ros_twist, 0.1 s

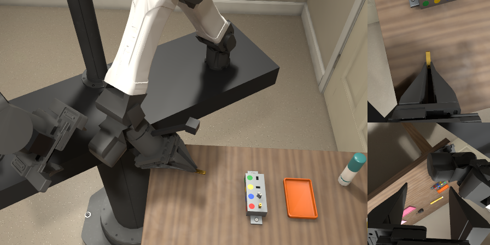R 243 -145 186, 16 56 -81, -39 79 47, 75. L 300 77 15, 42 39 -82, 72 -69 4, 7. Camera 652 -153 708, -53 31 -79, 50 86 0

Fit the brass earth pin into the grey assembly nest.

right_twist: {linear: {x: 0.000, y: 0.000, z: 0.000}, angular: {x: 0.00, y: 0.00, z: 0.00}}
right_gripper: {position: 0.075}
left_twist: {linear: {x: 0.025, y: 0.020, z: 0.065}, angular: {x: -0.89, y: -0.12, z: 0.56}}
left_gripper: {position: 0.004}
